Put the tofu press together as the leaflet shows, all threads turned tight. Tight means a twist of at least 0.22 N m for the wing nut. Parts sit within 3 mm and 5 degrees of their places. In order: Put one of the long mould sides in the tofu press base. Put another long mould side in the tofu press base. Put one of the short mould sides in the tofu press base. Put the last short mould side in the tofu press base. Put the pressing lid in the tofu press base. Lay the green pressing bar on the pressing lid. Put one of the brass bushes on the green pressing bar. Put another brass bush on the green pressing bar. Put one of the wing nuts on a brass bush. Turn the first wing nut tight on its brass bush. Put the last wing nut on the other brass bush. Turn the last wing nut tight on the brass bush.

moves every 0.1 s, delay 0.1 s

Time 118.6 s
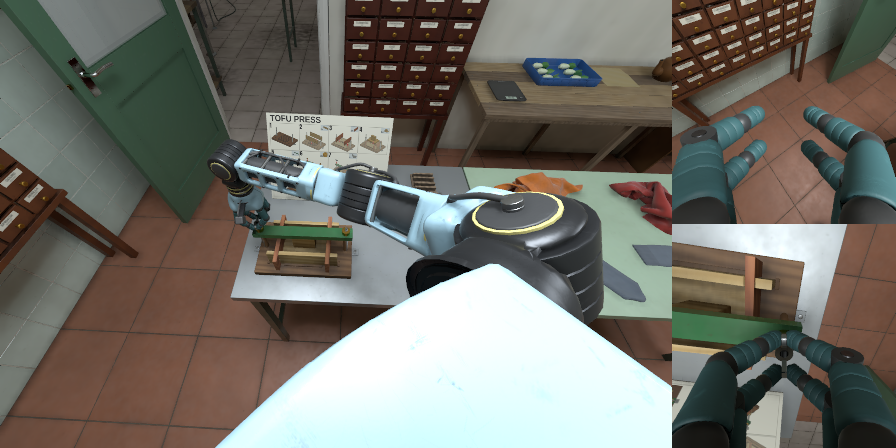C555 R444648361500600500400500491000t519492630i519508631m481508631r481492631e515587330 L344588243440562551564500577034t519525631i519475631m481475631r481525631e419596165 E458555

hold
hold
hold
R501501499500521500500
R501501499500541500500
R501501499500558500500
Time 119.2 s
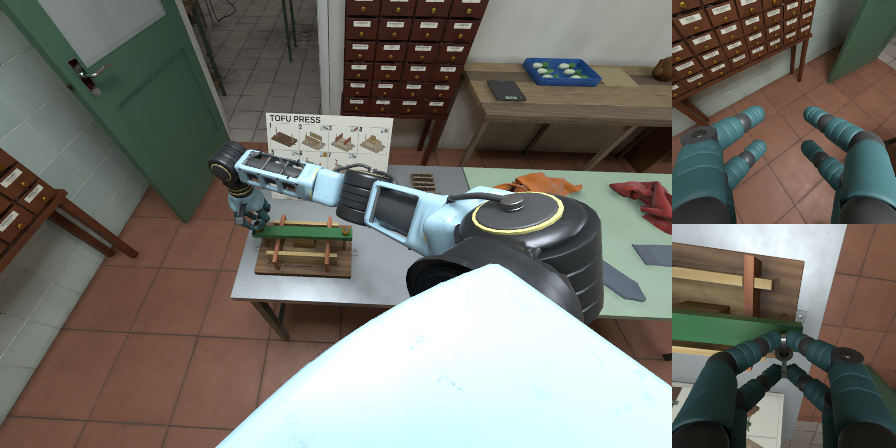C555 R444649361500600500400500495000t519492631i519508631m481508631r481492631e514587330 L344588243440562551564500577034t519525631i519475631m481475631r481525631e419596166 E458555

R501501499500565500500
R501501499500568500500
R501501499500568501500
R501501499500568501500
R501501499500568500500
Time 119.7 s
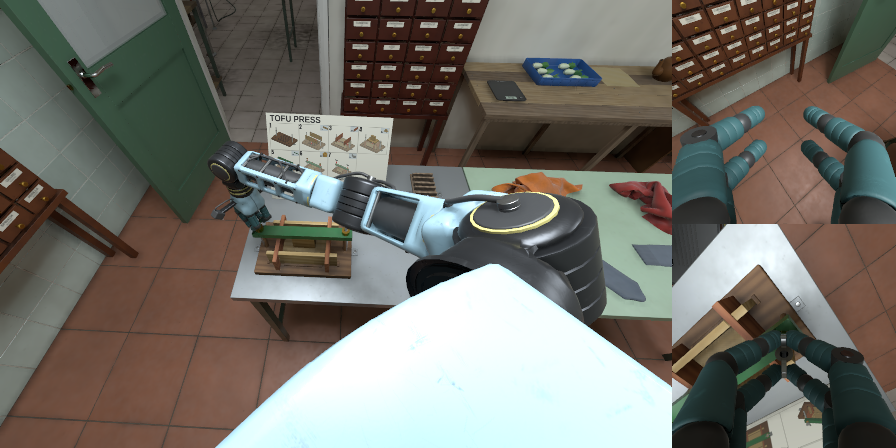C555 R444649361500600500430500572000t519492631i519508631m481508631r481492631e513590327 L344588243440562551564500577034t519525631i519475631m481475631r481525631e419596166 E458555

R501501499500568500500e495505493
R501501499500568500500
R501501499500569500500
R501501500500569500500
R501501500500569500500
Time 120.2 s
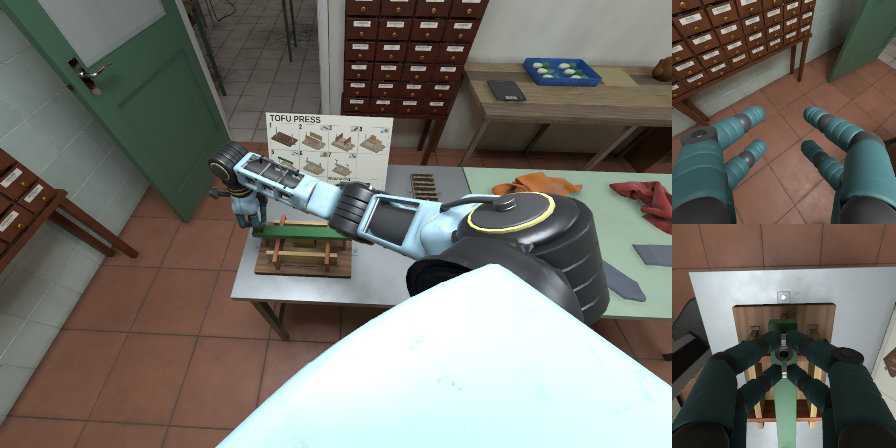C555 R444648361500600500516500599000t519492631i519508631m481508631r481492630e512592324 L344588243440562551564500577034t519525631i519475631m481475631r481525631e418596166 E458555

R501501500500565500500
R501501500500547500500
R501501500500527500500
hold
hold
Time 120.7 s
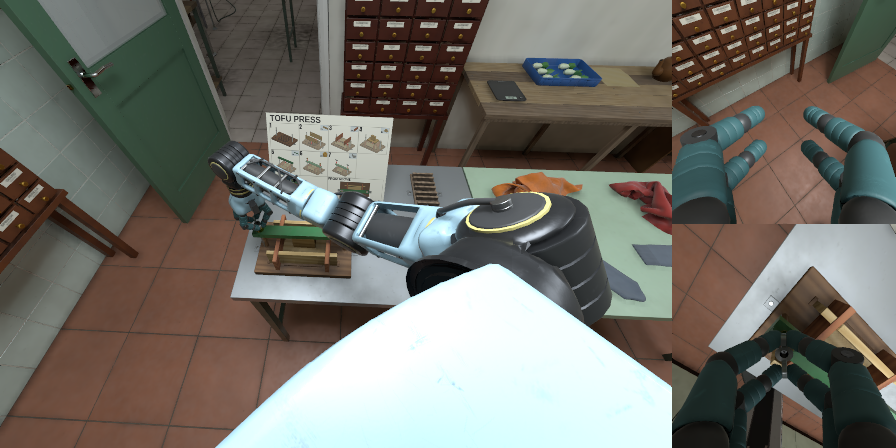C555 R444649361500600500578500562000t519492631i519508631m481508631r481492630e510594321 L344588243440562551564500577034t519525631i519475631m481475631r481525631e418596166 E458555

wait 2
Rt500505498i500492497m500492497r500507497
R501500500t499500500i500501500m500501500r500499500
R501499500t500498500i500502500m500502500r500498500
R501497500t500496500i500504500m500504500r500496500
R501488500t501489500i500510500m500510500r500489500
R502478499501499501500t500479500i500522499m500522499r500479500
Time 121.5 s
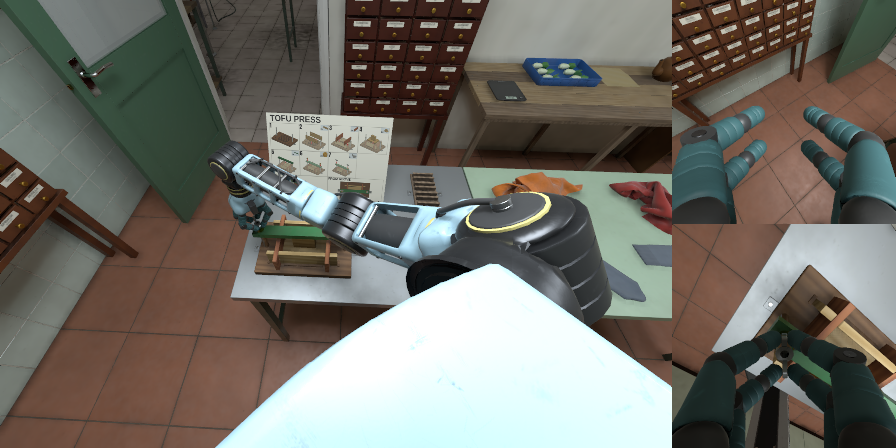C555 R444648361500600500582500558004t518490631i519510631m481511631r481491631e510594320 L344588243440562551564500577034t519525631i519475631m481475631r481525631e419596166 E458555

R503472497505490504500i500518500m500518500r500482500e513505505
R504473495509479508500t500489500m500511500e526512505
R506480492513464514500m500504500
R508488490515453520500r500498500
R509496488514447525500
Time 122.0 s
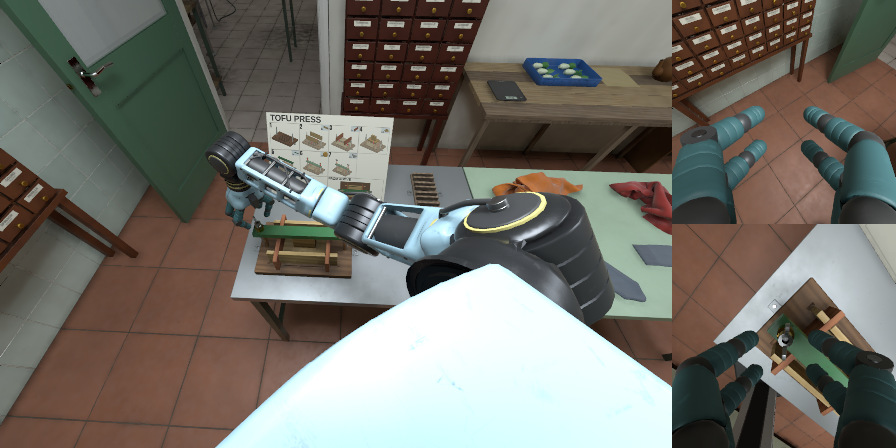C555 R445639360492599507570501572044t519470631i519530631m481530631r481470631e517597322 L344588243440562551564500577034t519525631i519475631m481475631r481525631e419596166 E458555

R509502487512447527500
R509506487508454524500
R507508489505464520500
R505507493502478513500
R503504496
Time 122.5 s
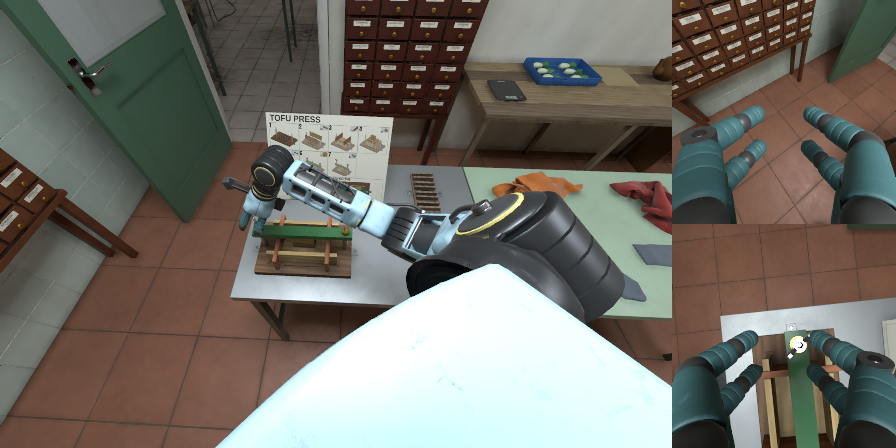C555 R446639355455589504510500599045t519469631i519530631m481530631r481470631e539604320 L344588243440562551564500577034t519525631i519475631m481475631r481525631e418596166 E458555

R502501498500496503500
hold
hold
R501500500
R501503500
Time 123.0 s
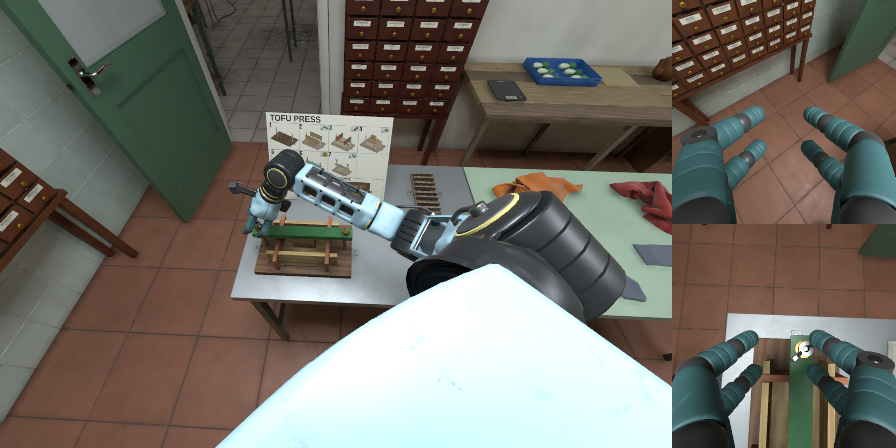C555 R447640354450586500500500600045t519469631i519530631m481530631r481470631e542605320 L344588243440562551564500577034t519525631i519475631m481475631r481525631e418596166 E458555

R501509499
R501513499
R501515499
R500513495
R498509486
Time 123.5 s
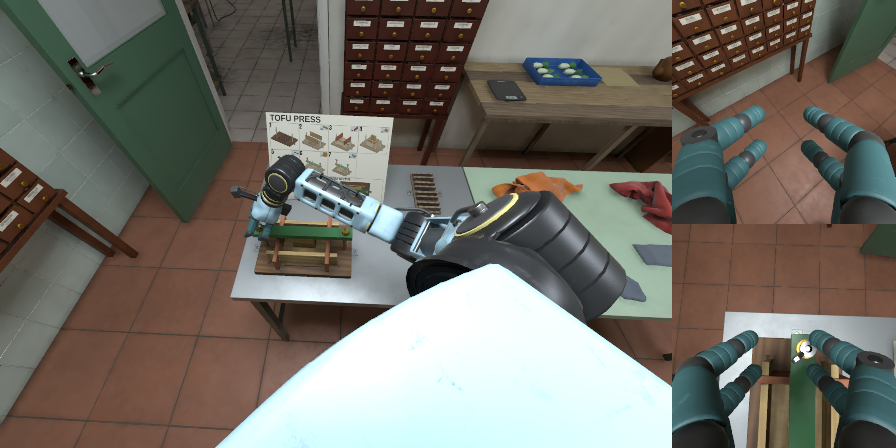C555 R447644354450587500501500600045t519469631i519530631m481530631r481470631e542605319 L344588243440562551564500577034t519525631i519475631m481475631r481525631e418596166 E458555

R493504480500499500500
R486501480
R480500487
R474500495
R474500506m500496500
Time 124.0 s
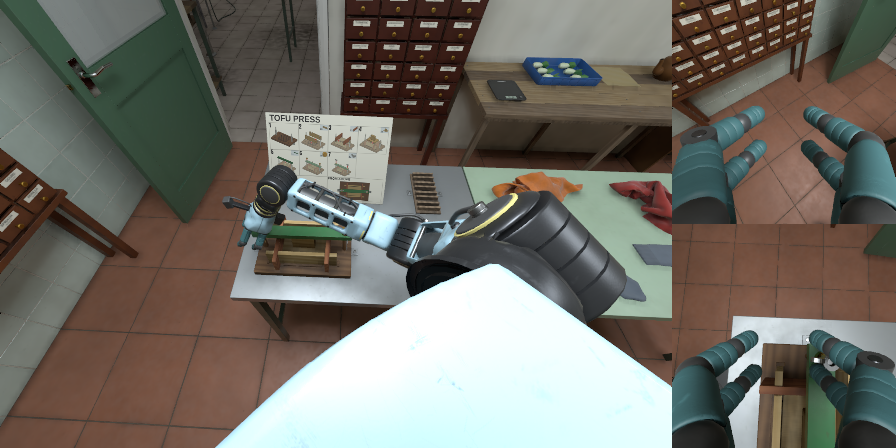C555 R443646348450587500500500600045t519469631i519530631m481533631r481470631e539607316 L344588243440562551564500577034t519525631i519475631m481475631r481525631e418596166 E458555

R478499516
R488499523
R499499527
R510500526m500504501
R520500521m500506501
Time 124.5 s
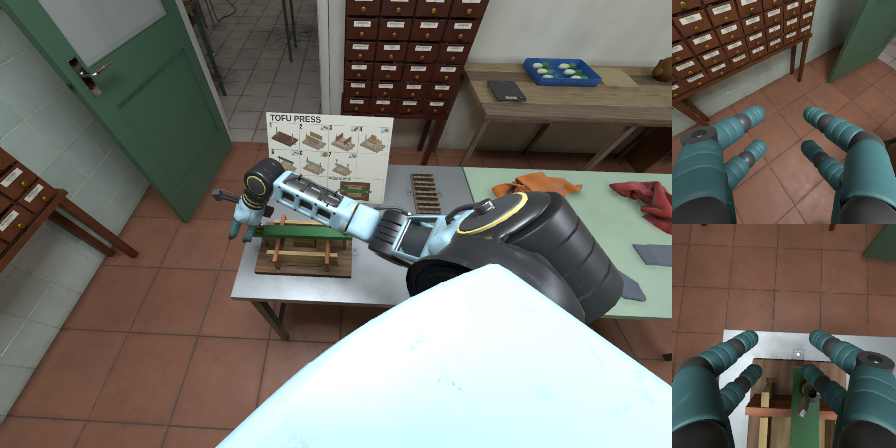C555 R436646355450587500500500600045t519469631i519530631m481525630r481470631e531604319 L344588243440562551564500577034t519525631i519475631m481475631r481525631e419596166 E458555

R526500512m500507501
R530500502m500507501
R527500490m500506500e527504497
R521500480
R511500475m500501500
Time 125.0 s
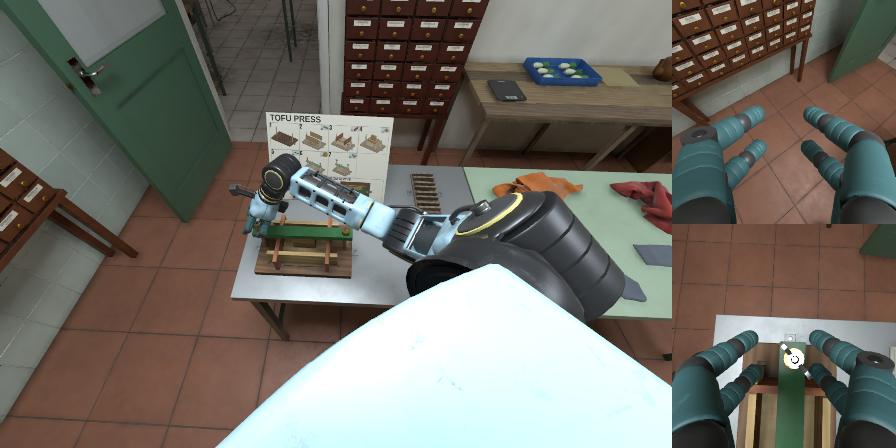C555 R445646357450586500500500600045t519469631i519530631m481534632r481470631e538604320 L344588243440562551564500577034t519525631i519475631m481475631r481525631e419596165 E458555

R501500473m500498500
R490500475m500496500
R481500480m500494499
R475500490m500492499
R472499501m500492499
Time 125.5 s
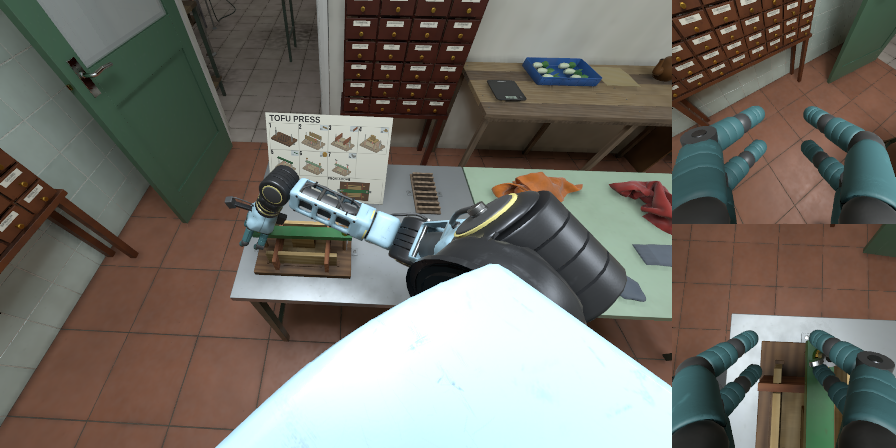C555 R443647348450587500500500600045t519469631i519530631m481536631r481470631e541606317 L344588243440562551564500577034t519525631i519475631m481475631r481525631e418596165 E458555

R475499511m500492499
R483499520m500496500
R494500525
R505500528m500503501
R515500524m500506501
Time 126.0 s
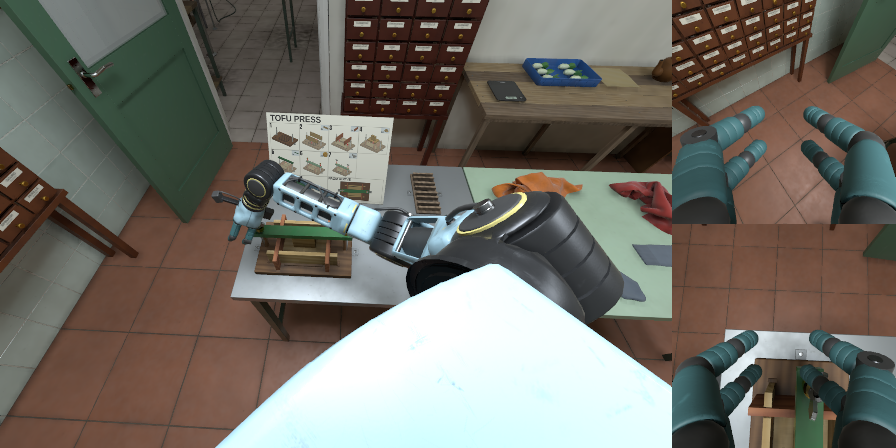C555 R436647354450587500500500600045t519469631i519530631m481523630r481470631e532604319 L344588243440562551564500577034t519525631i519475631m481475631r481525631e419596166 E458555

R524500517m500509502
R528501507m500510502
R529501496m500509501
R524500485
R517500477
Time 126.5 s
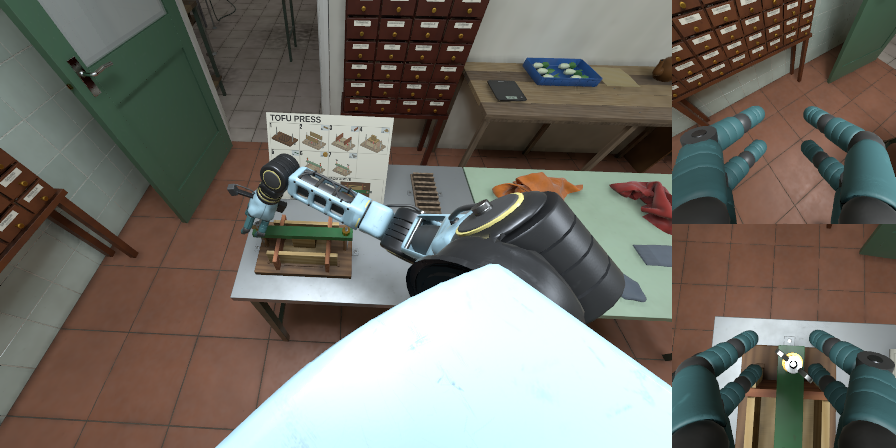C555 R444647358450587500500500600045t519469631i519530631m481533632r481470631e537604320 L344588243440562551564500577034t519525631i519475631m481475631r481525631e419596165 E458555

R506500473
R495500473m500497500
R485500478m500495500
R477499485m500493499
R474499495m500492499
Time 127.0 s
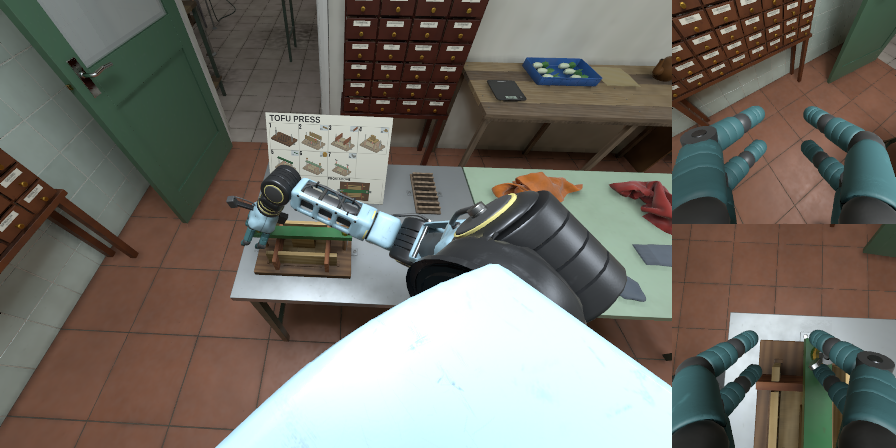C555 R444647349450587500500500600045t519469631i519530631m481537632r481470631e541607316 L344588243440562551564500577034t519525631i519475631m481475631r481525631e418596166 E458555

R473499506m500492499
R479500516m500495500
R488500524
R500500527m500501501
R511500526m500504501
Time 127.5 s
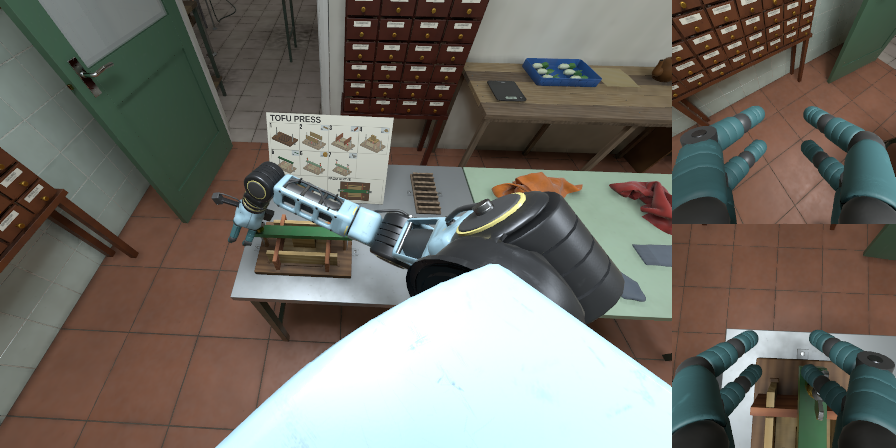C555 R436647353450587500500500600045t519469631i519530631m481524630r481470631e532605318 L344588243440562551564500577034t519525631i519475631m481475631r481525631e419596166 E458555

R520500520m500507501
R526501512m500509501
R529501501m500509501
R528500490m500507501
R521499481e524505494
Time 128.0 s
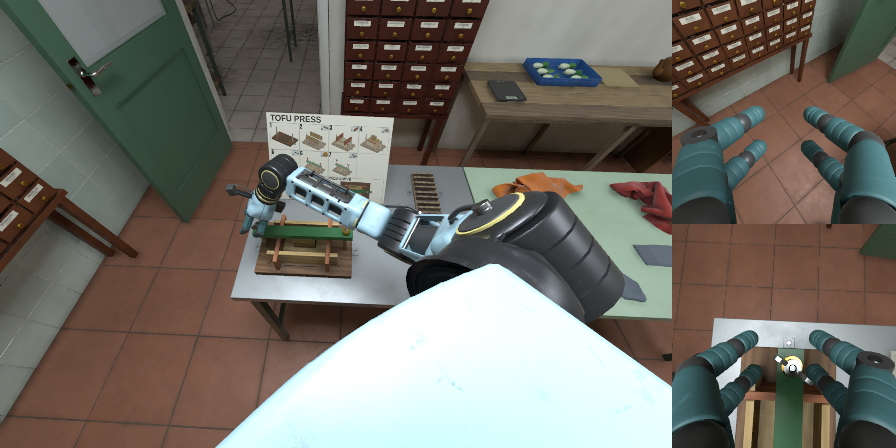C555 R443647358450587500500500600045t519469631i519530631m481532631r481470631e536604320 L344588243440562551564500577034t519525631i519475631m481475631r481525631e419596165 E458555

R511499475e517505493
R500500473
R489500475m500496499
R481500481m500494499
R475500490m500493499
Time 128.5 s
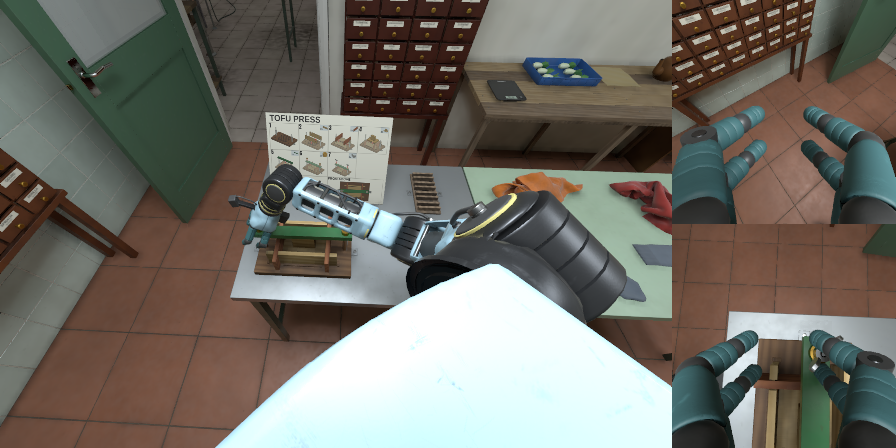C555 R445647349450587500500500600045t519469631i519530631m481537632r481470631e542606317 L344588243440562551564500577034t519525631i519475631m481475631r481525631e418596165 E458555

R473499501m500492499
R475499512m500493499
R483499520m500496500
R494500525
R502500523m500503501
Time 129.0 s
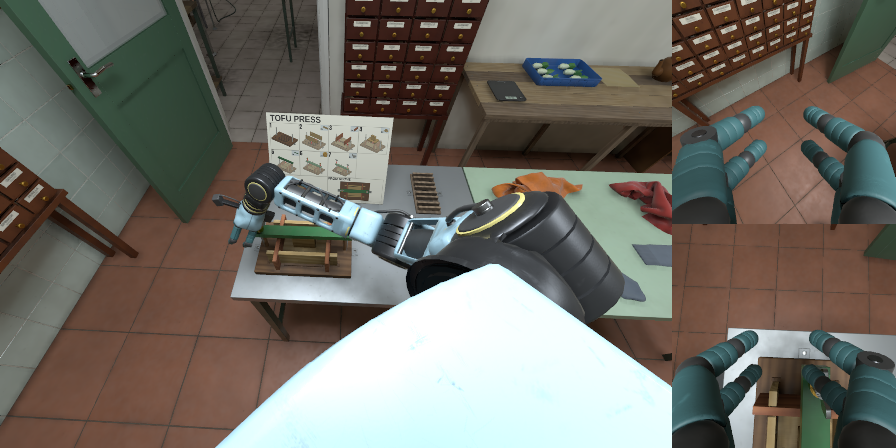C555 R436647351450587500500500600045t519469631i519530631m481526630r481470631e533605318 L344588243440562551564500577034t519525631i519475631m481475631r481525631e418596166 E458555

R505500516m500506501
Rm500508502
Rm500509502
Rm500509501
R502500501m500508501
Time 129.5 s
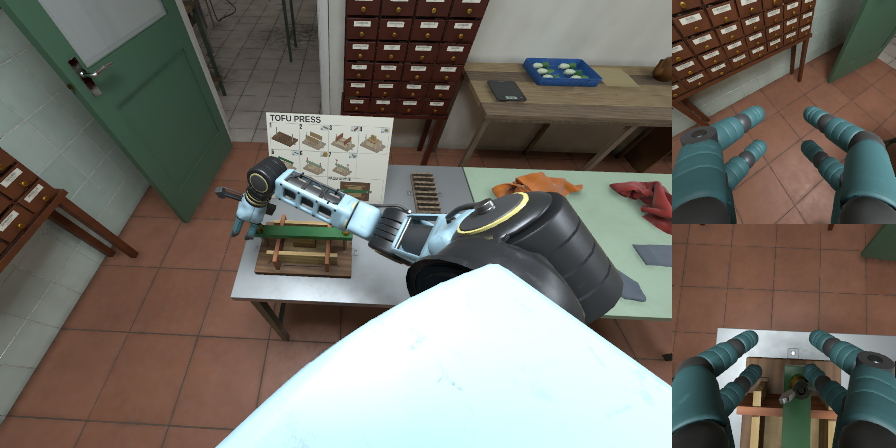C555 R436647357450587500500500600045t519469631i519530631m481527631r481470631e531603320 L344588243440562551564500577034t519525631i519475631m481475631r481525631e419596166 E458555

Rm500507500
R502496501t500505500i500495500m500497500r500505500
R502486500m500495500
R502477501500496499500
R503474501500484496500i500497500
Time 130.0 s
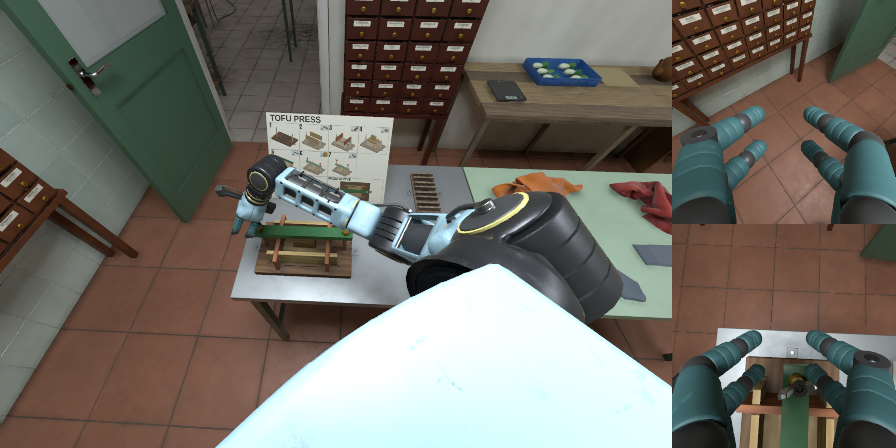C555 R437645357450587500499500600037t519473631i519527631m481528631r481474631e531603320 L344588243440562551564500577034t519525631i519475631m481475631r481525631e419596166 E458555

R503477502501469493500t500505499i500492498m500492498r500508498
R504483503503454489500t500501500i500499500m500498500r500501500
R504488504505444488500
R505492504507438487500r500497501
R506495504510436488500
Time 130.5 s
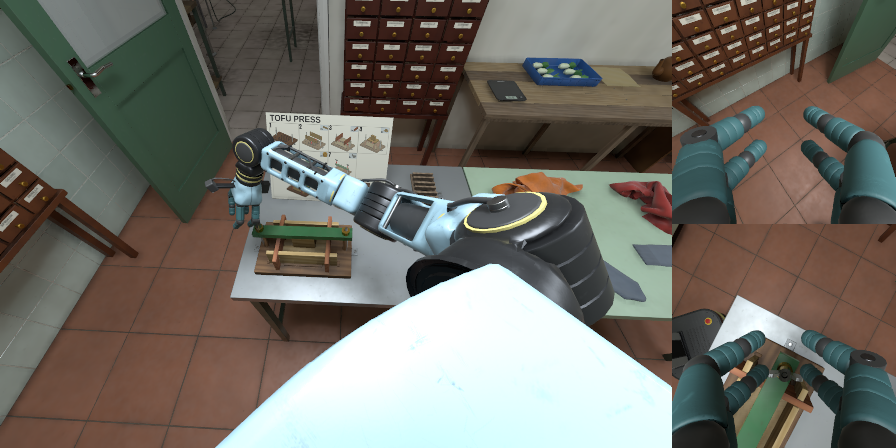C555 R438638357466592481450499587032t519476631i519524631m481524631r481477631e524594328 L344588243440562551564500577034t519525631i519475631m481475631r481525631e419596165 E458555

R507497503512435490500m500501500
R508499503514435492500
R508502503515435495500
R509504503515435497500
R510507503515437500500
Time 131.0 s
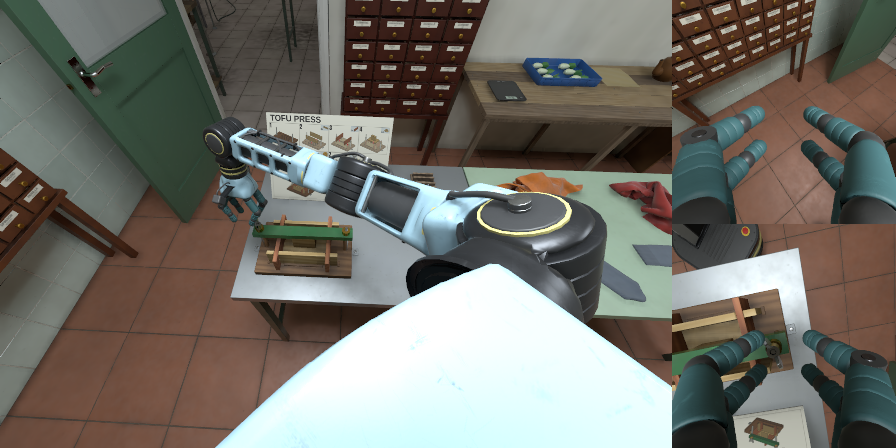C555 R441638359496598482401499515033t519475631i519525631m481525631r481475631e511582331 L344588243440562551564500577034t519525631i519475631m481475631r481525631e419596165 E458555

R511509504514442502500
R511511503511452503500
R510511503508464503500
R507508501504478502500
R504504501
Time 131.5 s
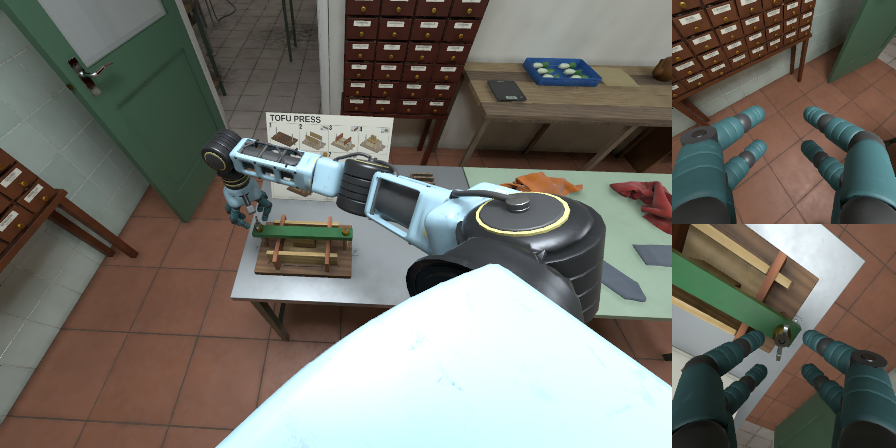C555 R444642361501600499415500448033t519475631i519525631m481525631r481475631e515583333 L344588243440562551564500577034t519525631i519475631m481475631r481525631e419596165 E458555

hold
R502500500
hold
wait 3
R503499500
hold
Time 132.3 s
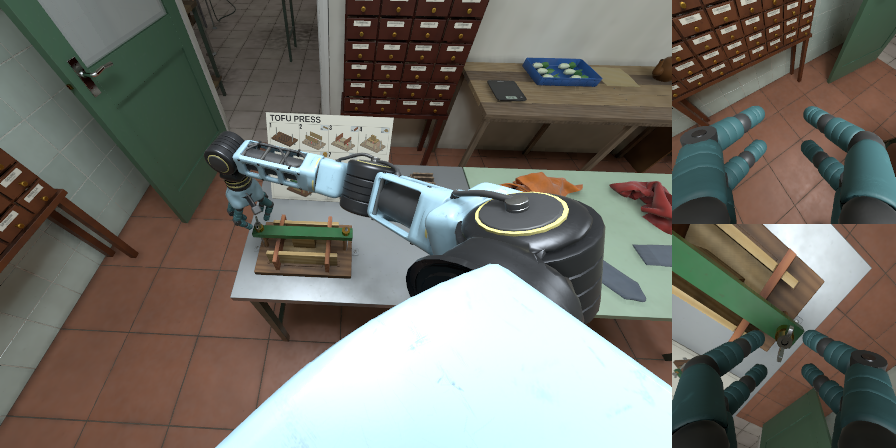C555 R445643361500600500418500443033t519475631i519525631m481525631r481475631e516584333 L344588243440562551564500577034t519525631i519475631m481475631r481525631e419596165 E458555

hold
hold
hold
R502500500500518500500t500505500i500495500m500495500r500505500
R501501500500533500500e498501498
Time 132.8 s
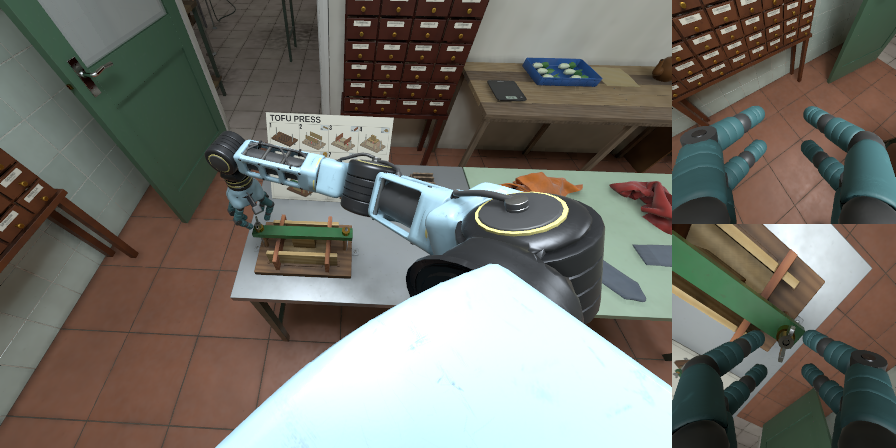C555 R445643361500600500418500443033t519475631i519525631m481525631r481475631e517584333 L344588243440562551564500577034t519525631i519475631m481475631r481525631e419596165 E458555

R501507499500533500500t500505500i500495500m500495500r500505500
R500514500t500505500i500495500m500495500r500505500
R500517500t500505500i500495500m500495500r500505500
R500516500t500505500i500495500m500495500r500505500
R501511499t500505500i500495500m500495500r500505500
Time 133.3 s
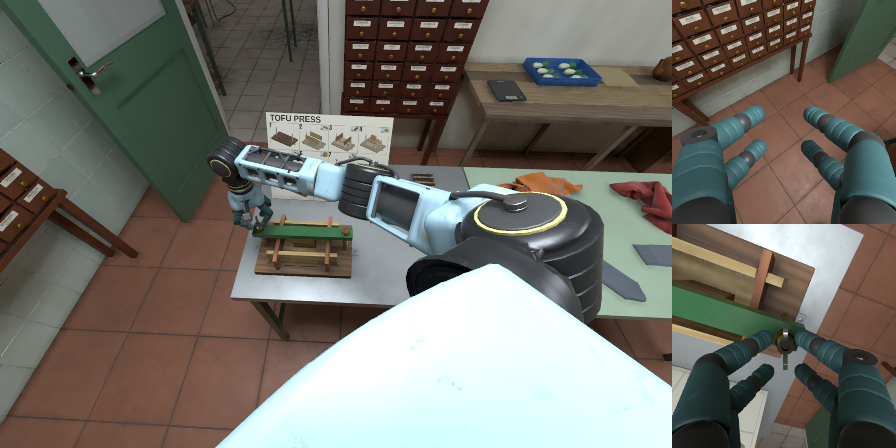C555 R445647361500600499404500472017t519484631i519517631m481517631r481483631e515585332 L344588243440562551564500577034t519525631i519475631m481475631r481525631e419596165 E458555

R502506500501504501500t500505500i500495500m500495500r500505500
R502502500501523501500t500505500i500495500m500495500r500505500
R502500500500545500500t500505500i500495500m500495500r500505500
R501499499500562500500t500505500i500495500m500495500r500505500
R501500499500570500500t500500499i500495500m500499500r500505500
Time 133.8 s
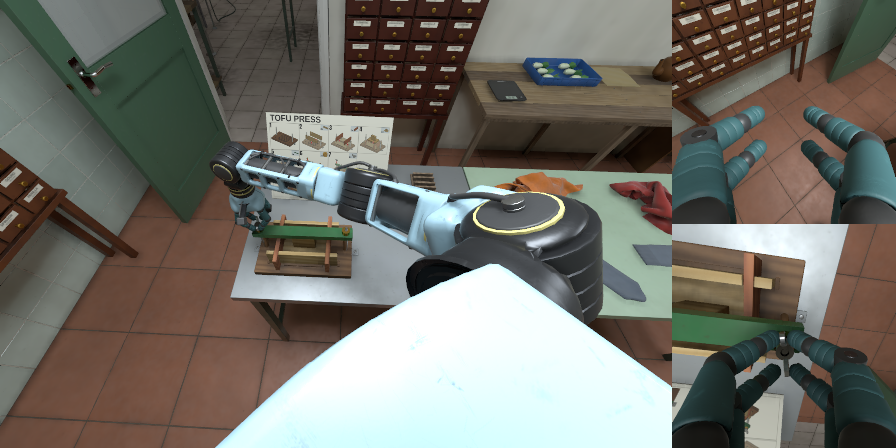C555 R445649361500600500400500500004t519490631i519510631m481512632r481490631e515586331 L344588243440562551564500577034t519525631i519475631m481475631r481525631e419596165 E458555

R501500499500573500500i500499500r500505500
R501500500500572500500t500505498i500496498m500494498r500503499
R501500500500562500500t500511496i500491495m500487494r500507496
R501500500500551500500t500515494i500486492m500481491r500511493
R501499500500542500500i500486493r500513493e498501498
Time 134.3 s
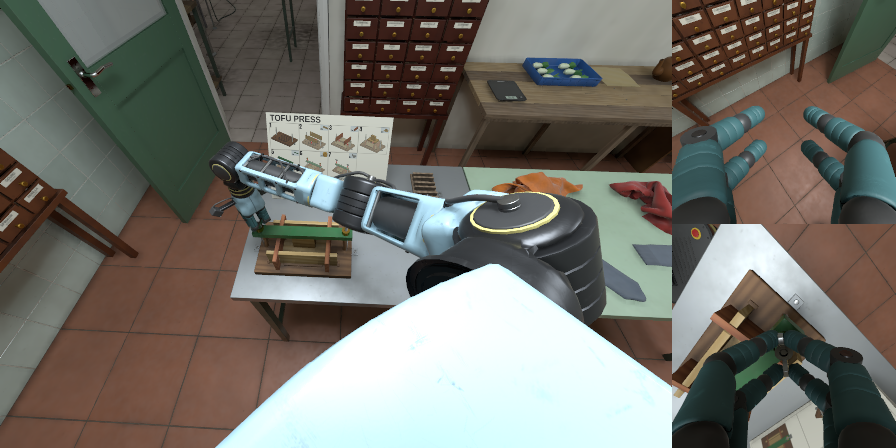C555 R445649361500600499441500581000t519490631i519507630m481510631r481493631e513589328 L344588243440562551564500577034t519525631i519475631m481475631r481525631e419596166 E458555

R501499500501538500500
R501499500501537500500t500513495
R501499500501537500500
R501499500500537500500
R501499500500536500500
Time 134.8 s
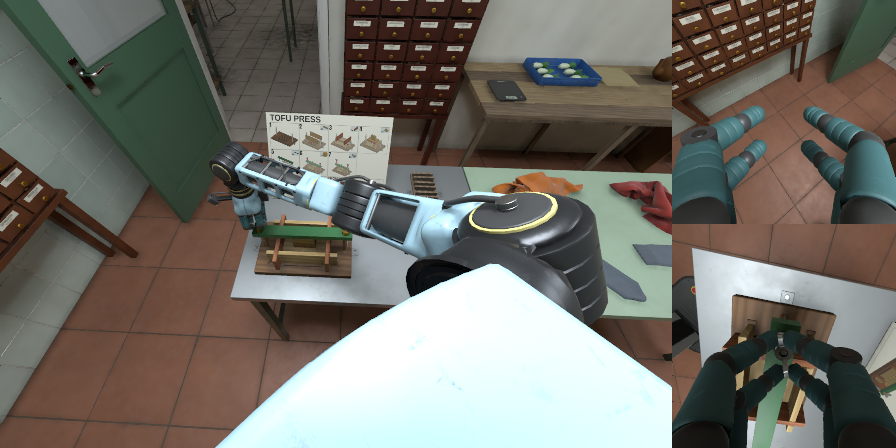C555 R445649361500600500490500600000t518490632i519506630m481510631r481494630e513590326 L344588243440562551564500577034t519525631i519475631m481475631r481525631e418596166 E458555

R501499500500536500500
R501499501500535500500i500489495m500482492r500510495
R501499501501530500500
R501499501501523500500
R501500501501517500500
